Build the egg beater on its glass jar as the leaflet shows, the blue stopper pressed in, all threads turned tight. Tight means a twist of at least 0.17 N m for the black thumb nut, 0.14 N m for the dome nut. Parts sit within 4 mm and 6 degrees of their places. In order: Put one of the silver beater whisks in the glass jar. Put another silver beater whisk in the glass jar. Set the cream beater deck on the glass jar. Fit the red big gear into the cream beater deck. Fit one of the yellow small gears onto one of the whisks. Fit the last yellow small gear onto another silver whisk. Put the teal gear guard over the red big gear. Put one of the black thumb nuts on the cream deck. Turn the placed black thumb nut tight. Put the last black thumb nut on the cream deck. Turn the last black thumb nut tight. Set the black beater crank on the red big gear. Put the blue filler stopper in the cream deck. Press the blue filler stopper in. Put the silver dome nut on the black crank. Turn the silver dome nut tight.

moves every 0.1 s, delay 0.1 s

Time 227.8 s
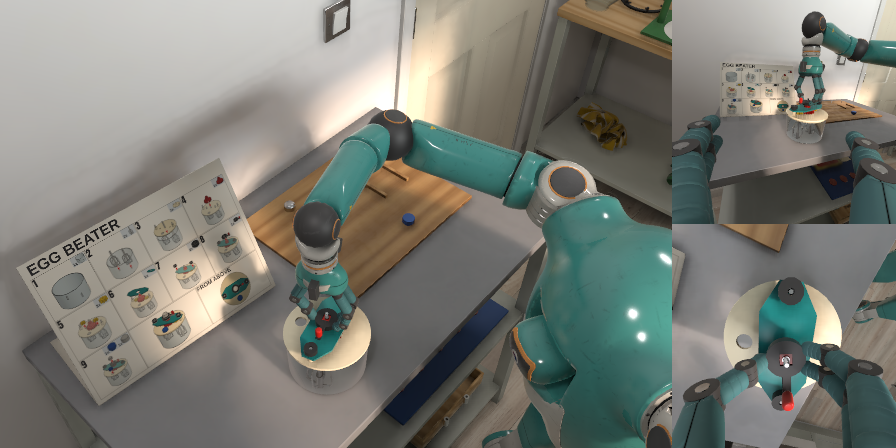C546 R496754435505600500595495470032t500476645i512525646m488525646e525704502 L516742351451508587587500549126t500575645i512426647m488426647e607779301

R500501500
R499501500
R499501499
R499500500
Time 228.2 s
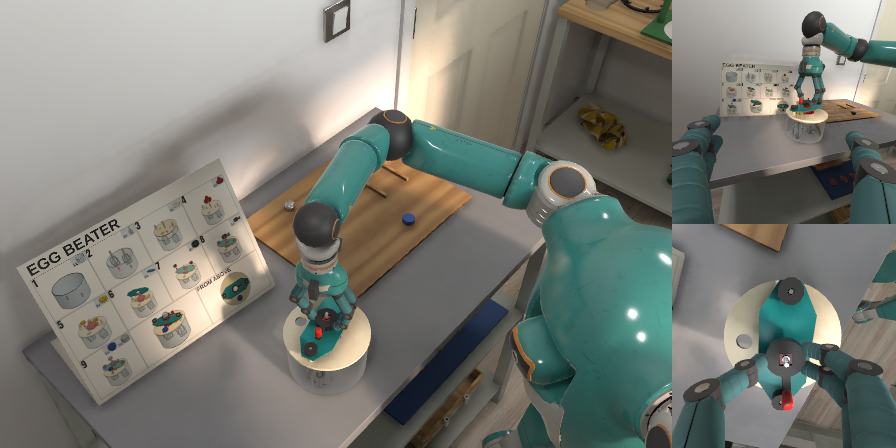C546 R496754435505600500595495470032t500475645i512525646m488524646e525704502 L516742351451508587587500549126t500575645i512426647m488426647e607779301

R499500501
R499501501
R499502500
R499503500
hold
R499504501
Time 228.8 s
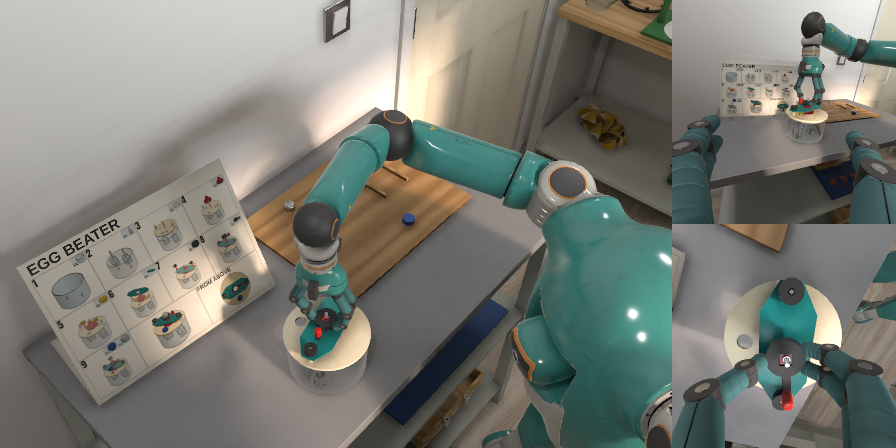C546 R496754435505600500595495470032t500475645i512525646m488524646e525704502 L517742351451508587587500549126t500575645i512426647m488426647e607779301

hold
R500502501
R500502502
R500502502
R502501502
R502501501
